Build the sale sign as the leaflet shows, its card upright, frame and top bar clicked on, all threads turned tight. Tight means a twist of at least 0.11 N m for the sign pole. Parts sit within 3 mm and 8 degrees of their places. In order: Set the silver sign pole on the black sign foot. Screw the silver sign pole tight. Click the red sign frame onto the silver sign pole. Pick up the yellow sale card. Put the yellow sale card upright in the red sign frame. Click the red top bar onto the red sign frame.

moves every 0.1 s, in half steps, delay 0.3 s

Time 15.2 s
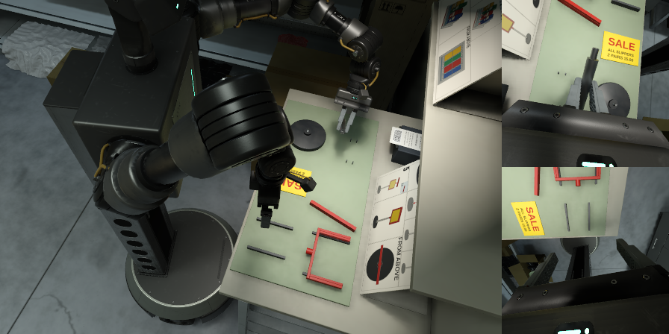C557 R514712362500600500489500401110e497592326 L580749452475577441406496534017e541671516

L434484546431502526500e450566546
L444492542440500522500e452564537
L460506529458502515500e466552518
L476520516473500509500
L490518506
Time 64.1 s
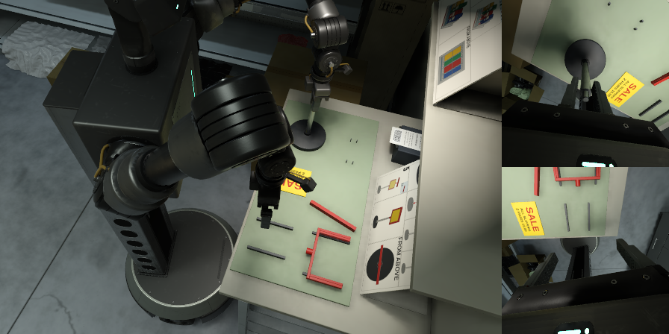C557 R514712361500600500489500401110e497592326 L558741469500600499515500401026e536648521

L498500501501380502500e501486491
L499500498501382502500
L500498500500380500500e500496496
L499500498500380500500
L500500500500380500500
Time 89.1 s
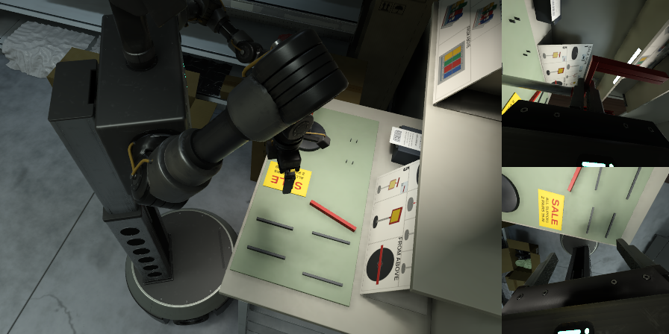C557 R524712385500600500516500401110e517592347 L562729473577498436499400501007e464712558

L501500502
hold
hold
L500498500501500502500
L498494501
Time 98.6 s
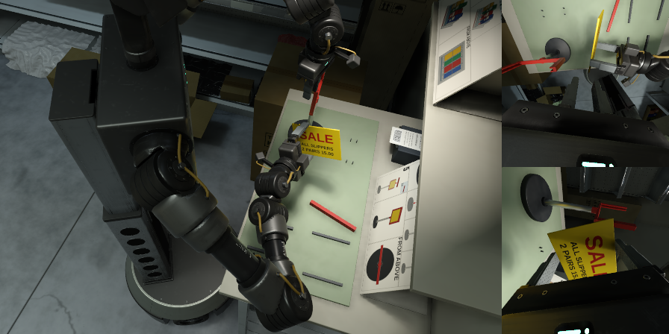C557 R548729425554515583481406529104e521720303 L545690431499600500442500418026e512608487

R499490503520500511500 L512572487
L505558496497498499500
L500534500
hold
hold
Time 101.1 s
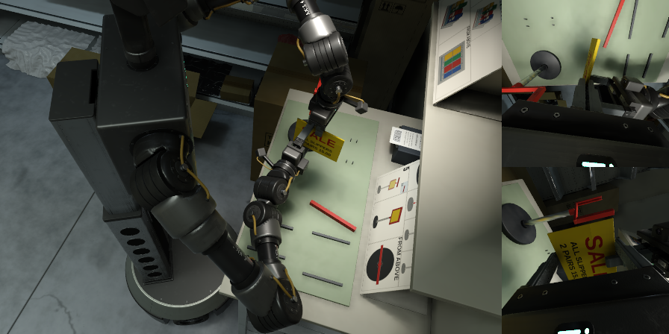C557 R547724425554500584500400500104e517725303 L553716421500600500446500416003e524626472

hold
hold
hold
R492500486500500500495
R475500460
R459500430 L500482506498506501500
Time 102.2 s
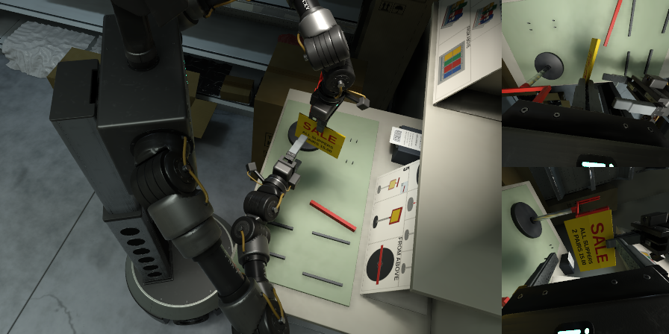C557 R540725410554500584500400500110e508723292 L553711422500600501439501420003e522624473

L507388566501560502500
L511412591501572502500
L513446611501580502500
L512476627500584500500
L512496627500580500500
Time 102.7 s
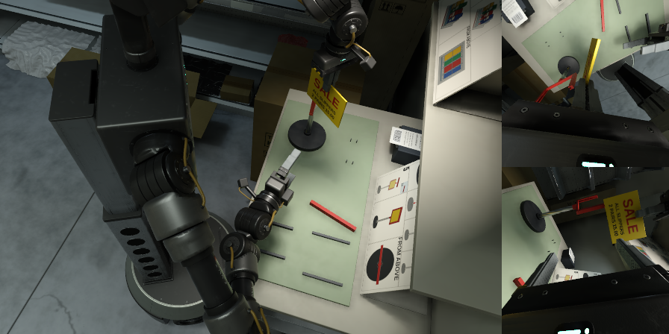C557 R535724400554500584500400500110e500715280 L554682435501600501411501455003e509604478

L513502618501572502500e481496566
L510508589501554502500e498510555
L506524552500534500500e509520544
L503528523502518499500e511518526
hold
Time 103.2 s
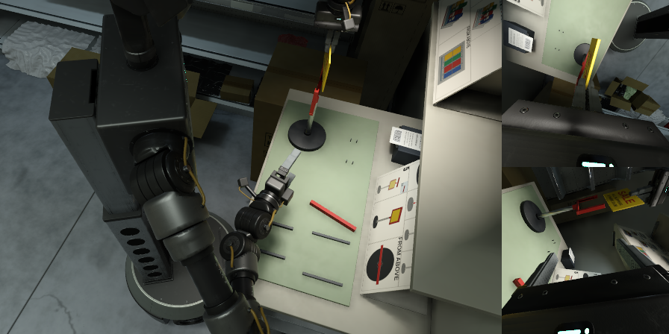C557 R535724401554500584500400500110e500716280 L557677464500600500402500520003e500597494

hold
hold
hold
L500500500
L500504500498498501500
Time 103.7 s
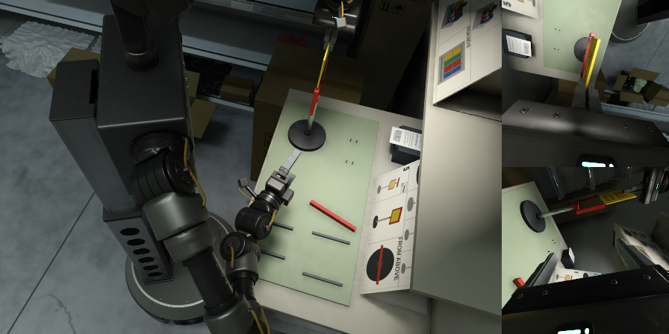C557 R535724400554500584500400500110e500716280 L558681469500600500405500531003e501600500

L499508498
L500510500
L500510500
L500512500
L500512500
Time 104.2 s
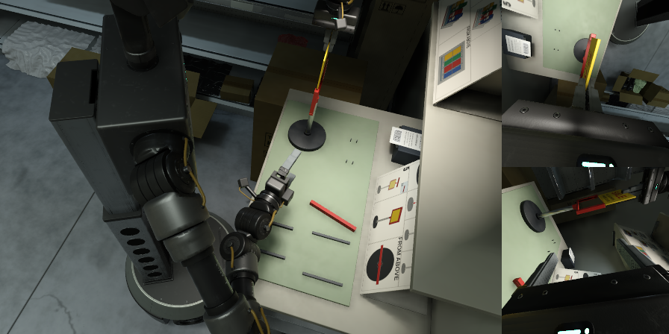C557 R535724400554500584500400500110e500716280 L558682469500600500405500530003e502600501

hold
hold
hold
L498522501
L498544501
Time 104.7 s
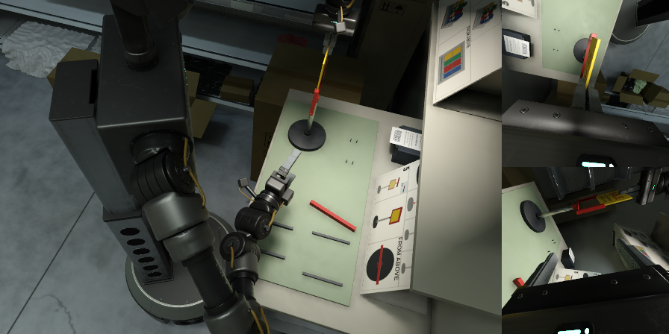C557 R535724400554500584500400500110e500716280 L558684469500600500405500530003e503602502

L500564500
L503570501
L500570500
L499562498
L499548498
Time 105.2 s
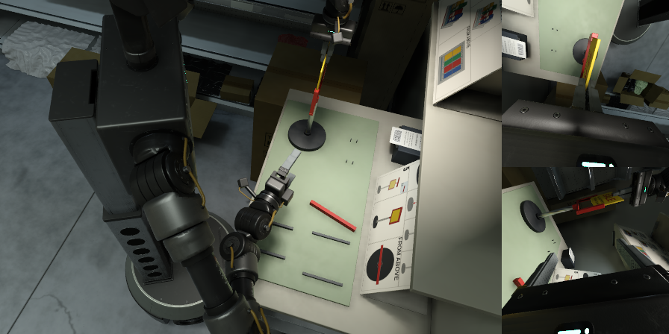C557 R535724400554500584500400500110e500716280 L558694469500600500405500530003e506605504

L498534501
L498518501
L500508500
hold
hold
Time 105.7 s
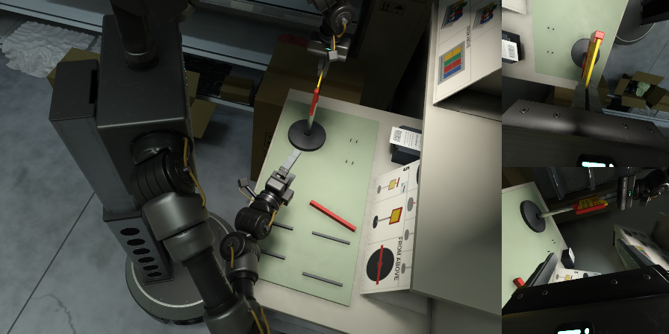C557 R535724400554500584500400500110e500716280 L558706469500600500405500530003e511613506

L500502500500500500513
hold
hold
hold
L500482500498500501510
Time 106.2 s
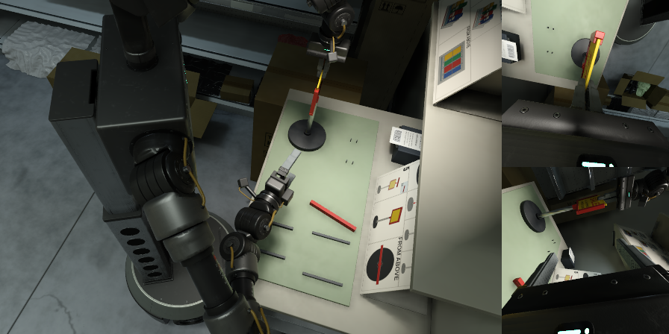C557 R535724400554500584500400500110e500716280 L558707469500600500405500530011e511613506

L500452500
L503434486499496498500
L504438462498490496500
L509460427496482495500
L517482394493474492500
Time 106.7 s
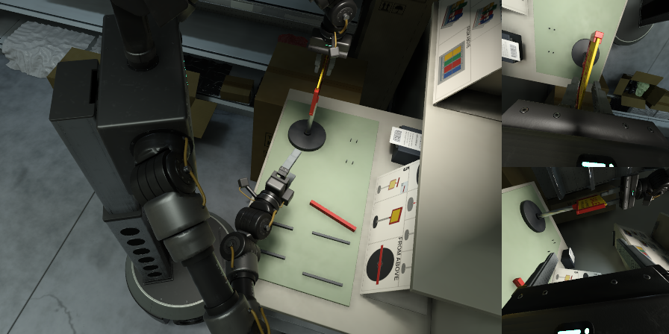C557 R535724400554500584500400500110e500716280 L558701469500600499405500530026e510612506

L521498371490468491500
L522502364490464491500
L522502362488464492500e526518414
L521502360487464490500
L520502362487466490500
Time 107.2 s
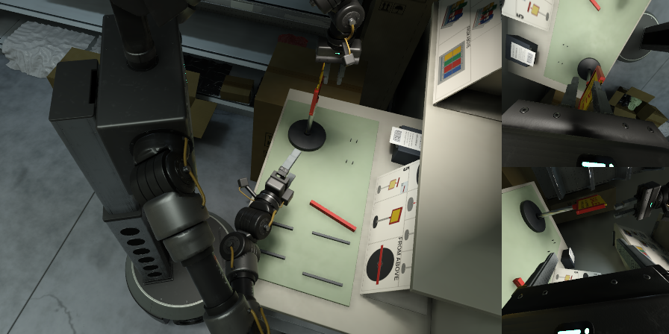C557 R535724400554500584500400500110e500716280 L562694446506600495401507510026e512609495

L520502362485466491500
L522508364484464492500
L522520364482462492500
L520546380482460492500
L517580403480458493500
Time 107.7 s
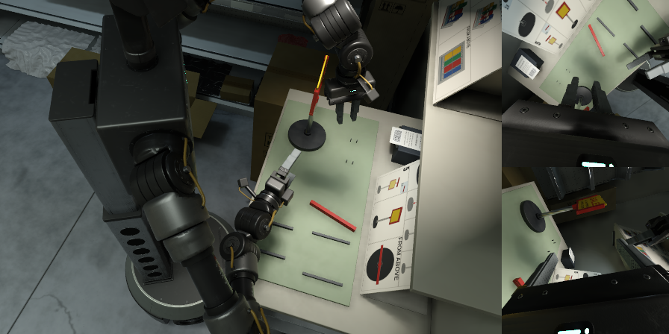C557 R535724400554500584500400500110e500716280 L567695411516598488403513478026e517615472

L513610436480460493500
L509628468481464495500
L506634493481468495500
L503638501481470495500
L503636501481472497500
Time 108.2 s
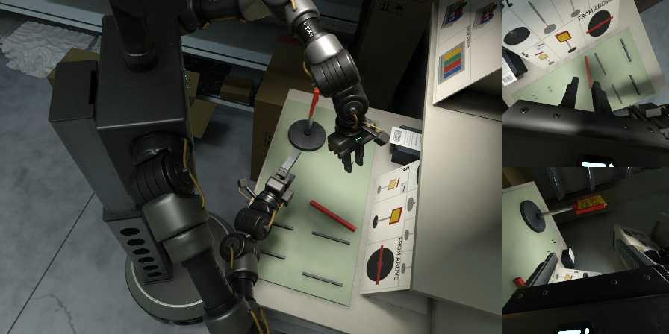C557 R535724400554500584500400500110e500716280 L571712386527594480417512445026e522631454

L500640500482472499500
L502636499484476498500e513604506
Re501500502 L501632502488482498500e505602502
L501616502493488499500e499602503
L499594503e495590504
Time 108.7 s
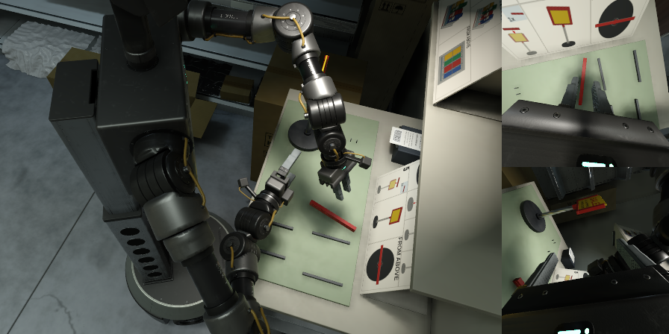C557 R535724400554500584500400500110e500716280 L572747386535590473434503425026e530656458

L499560503
L501528502499500498500
L500506500
hold
hold
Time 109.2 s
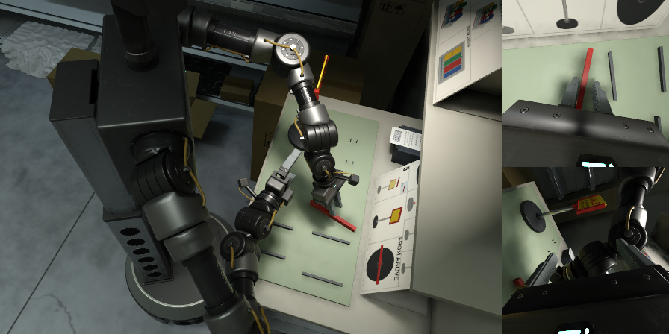C557 R535724400554500584500400500110e500716280 L572770386537588472440500420026e530679458

L501514502500500500496
L498530501e496530500
L498542501e493546503
L498542501500502500500e492542501
L501532502
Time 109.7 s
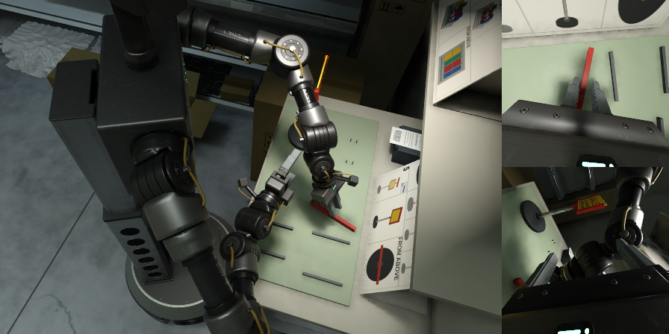C557 R535724400554500584500400500110e500716280 L572772386538588472440500420022e530680458

L500522500
L500510500
hold
hold
L498500501500500500478
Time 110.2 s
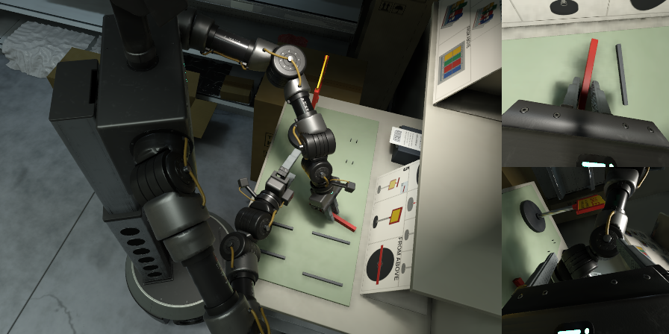C557 R535724400554500584500400500110e500715280 L572780386537588472439500420022e528688458

hold
hold
hold
hold
hold
hold
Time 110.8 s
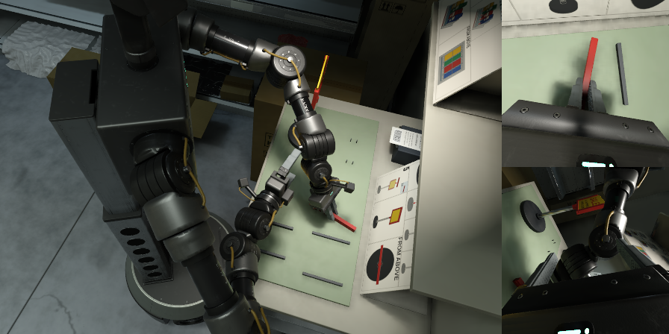C557 R535724400554500584500400500110e500716280 L572780386537588472439500420011e528689457

hold
L500468500
L500432500501502502500
L500394506503508501500
L497376514503516503500
L493368526506528504500
L491368541507540506500
L487370548507546506500
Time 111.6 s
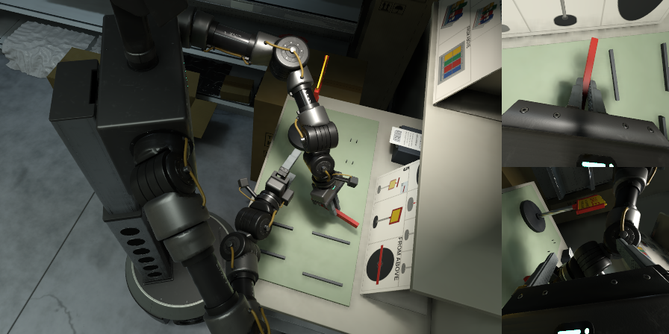C557 R535724400554500584500400500110e500716280 L572769386536589471438500422011e530680460

L486368551504550505500
L486370551504550505500
L486370551504550505500
L485370549502550504500
L485372554499550503500
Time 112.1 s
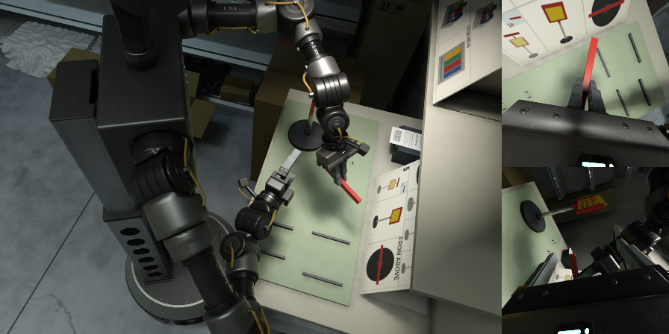C557 R535724400554500584500400500110e500716280 L569736395524591466416501445011e532655474

L484378567497550503500
L483392585497548503500
L480418605494544502500
L477446624494538502500e459460596
L475476635494530502500e458476603
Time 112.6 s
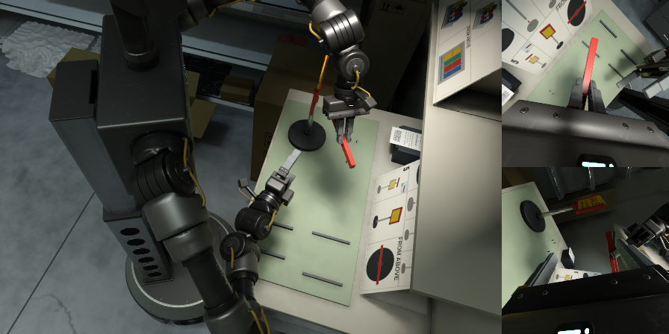C557 R535724400554500584500400500110e500715280 L566705409506592460401500485011e526633488

L477490641496526500500
L477500641496522500500
L476500637496522502500
L476504626496520502500
L480506610498518501500
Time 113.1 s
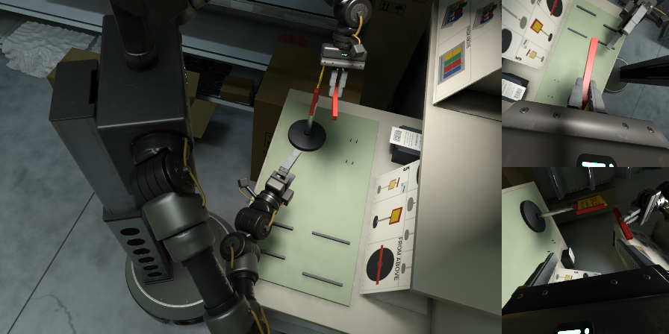C557 R535724400554500584500400500110e500716280 L560693438493590457401499515011e516624512

L487520574498512501500
L493530542
L498526516500502500500
hold
hold
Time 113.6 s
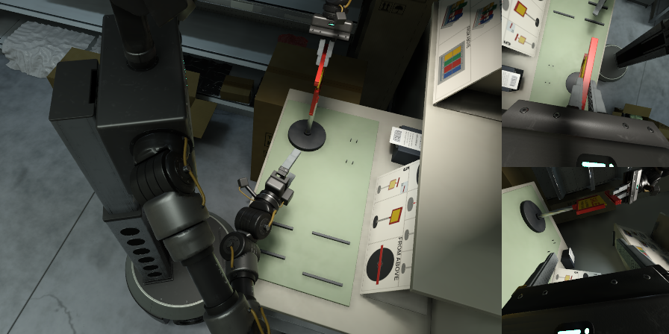C557 R535724401554500584500400500110e500716280 L555694467486588455405500530011e506624529

hold
hold
L510502494506500498500
L519504488510500498500
L517504489
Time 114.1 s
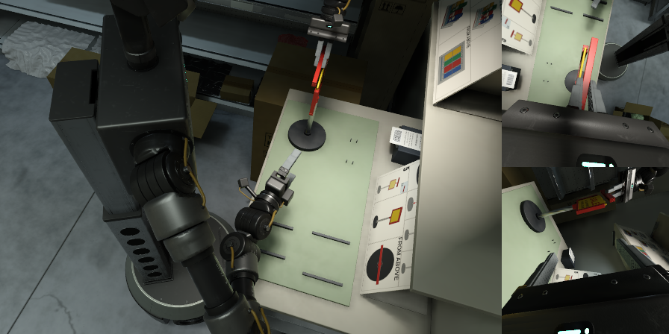C557 R535724400554500584500400500110e500716280 L555697469486588455405500531011e506626530

L508504493
L500506500
L497508503
hold
hold
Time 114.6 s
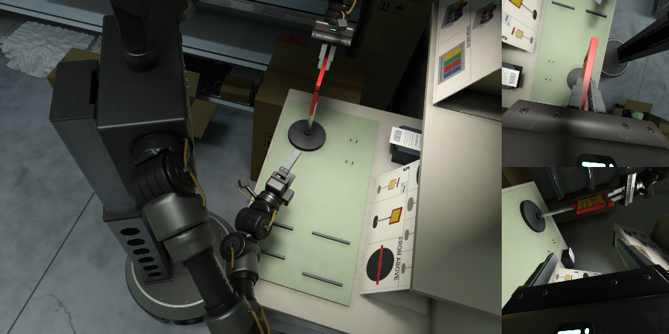C557 R536724400554500584500400500110e500716280 L558698467486590459405499531011e509625526

L501500497
hold
hold
L499500503
L500500506
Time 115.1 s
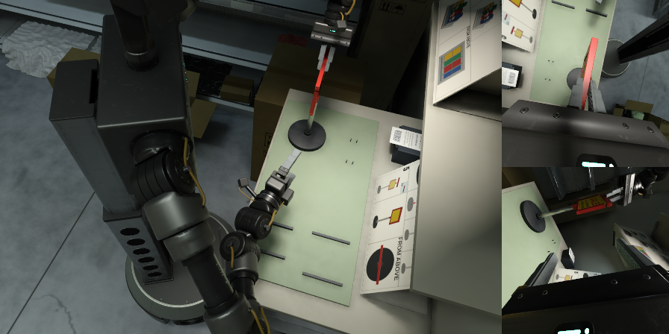C557 R535724400554500584500400500110e500716280 L557699467487590459405500531011e509625526

L500504506498500501500
R500500500 L502506504492500501500
L501510502490500502500
L501510502
L500510500
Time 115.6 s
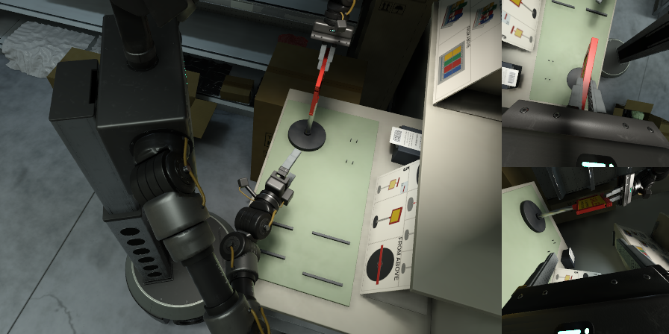C557 R535724400554500584500400500110e500716280 L557700468486590459405500531011e509626526

L499510498
L499512498
L500516500
L500522500
L501500502
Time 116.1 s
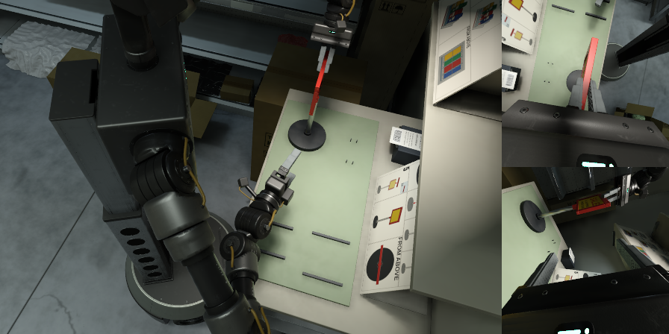C557 R535724401554500584500400500110e500716280 L558702468486588455405500531011e509628528

L501500502
hold
hold
hold
hold
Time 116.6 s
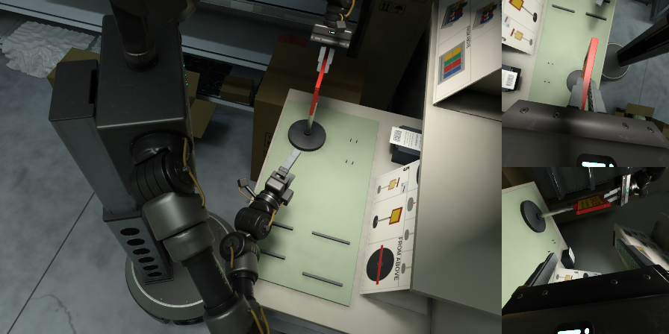C557 R535725400554500584500400500110e500716280 L558702468486588455405500531011e509629529

hold
L500496500
L499494498
hold
hold
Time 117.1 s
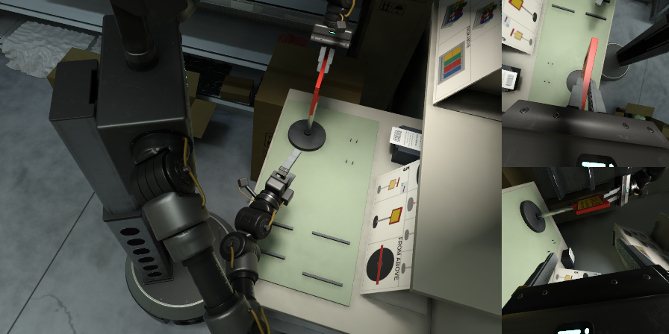C557 R535724400554500584500400500110e500716280 L558702468486588455405500531011e509629529

hold
L497498499
hold
hold
hold
hold
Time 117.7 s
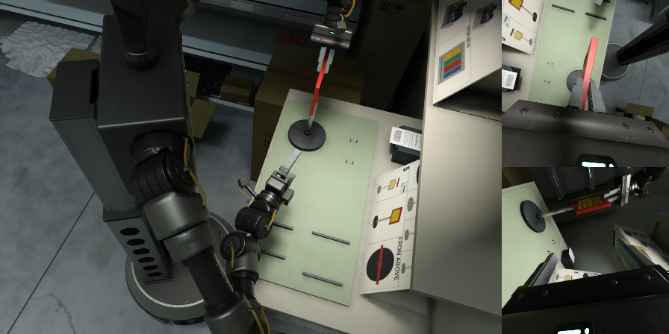C557 R535724401554500584500400500110e500716280 L558702468486588455405500531011e509628528

hold
hold
hold
L500500500500500500511
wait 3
L500494500500500500528
L502468504
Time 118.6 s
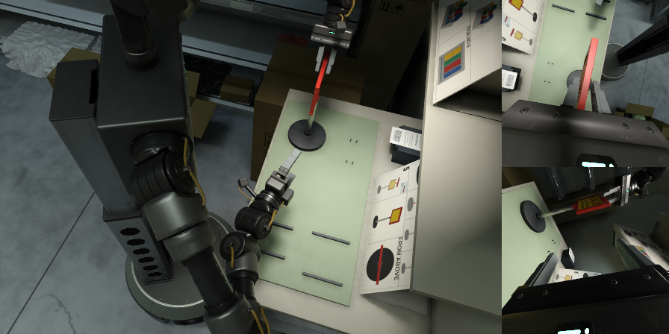C557 R535724400554500584500400500110e500716280 L558702468486588455405500531022e509628528

L499438507
L483422516
L461422522
L436434533
L423448538
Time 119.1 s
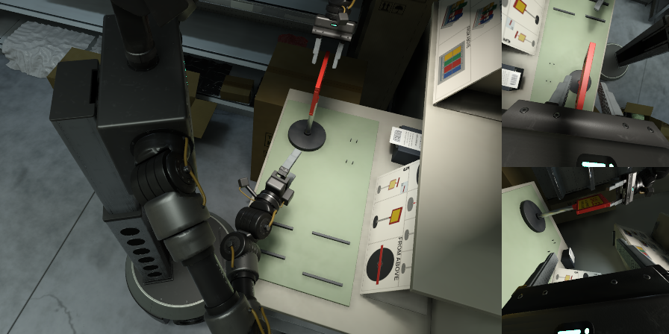C557 R536724400554500584500400500110e500716280 L558694469486588455405500531050e508625528

L428462536
L446472526
L471486514
hold
hold
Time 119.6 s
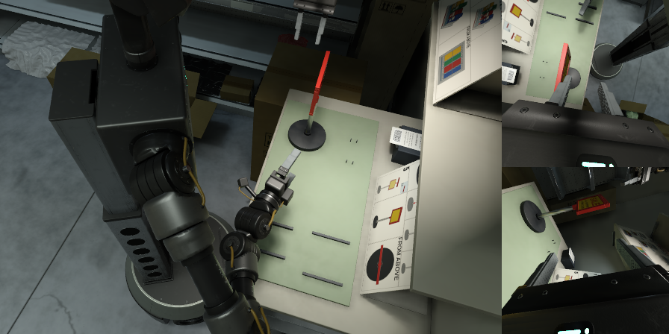C557 R535724401554500584500400500110e500716280 L542680477486588455405501530050e494617537

hold
hold
hold
hold
hold
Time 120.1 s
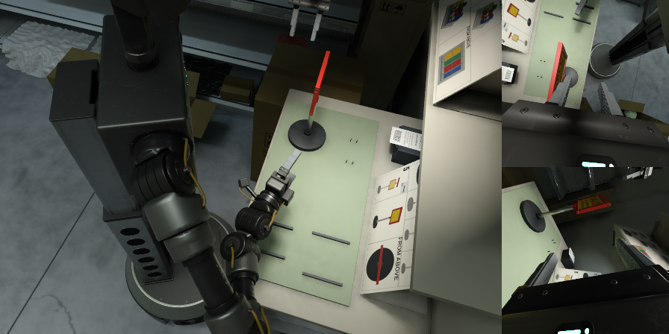C557 R535724400554500584500400500110e500716280 L540679478486588455405500531050e490617540

hold
hold
hold
hold
hold
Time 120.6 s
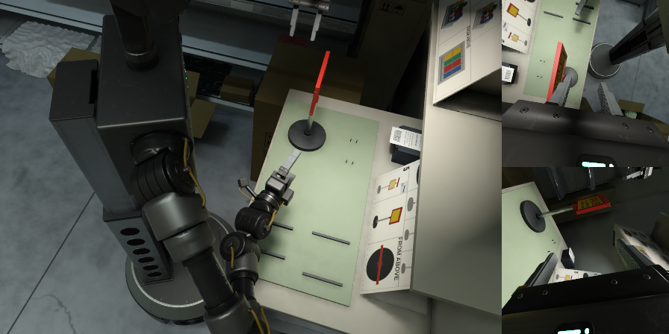C557 R535724400554500584500400500110e500716280 L540679478486588455405500531050e491617540

hold
hold
hold
hold
hold
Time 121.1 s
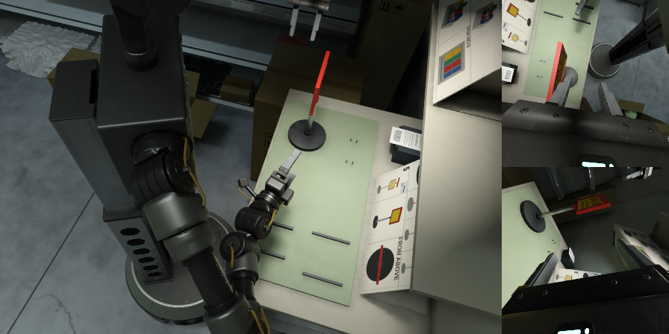C557 R535724400554500584500400500110e500716280 L540679478486588455405500531050e491617540

hold
hold
hold
hold
hold
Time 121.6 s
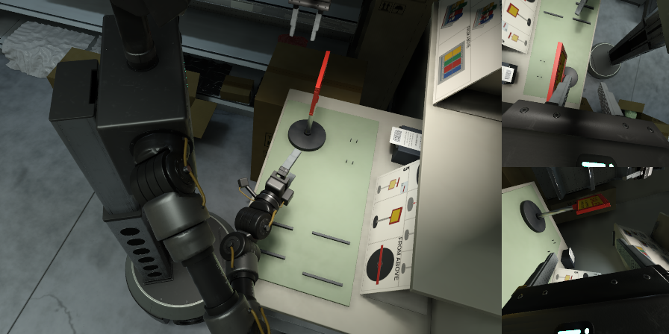C557 R535724400554500584500400500110e500716280 L540679478486588455405500531050e491617540

done
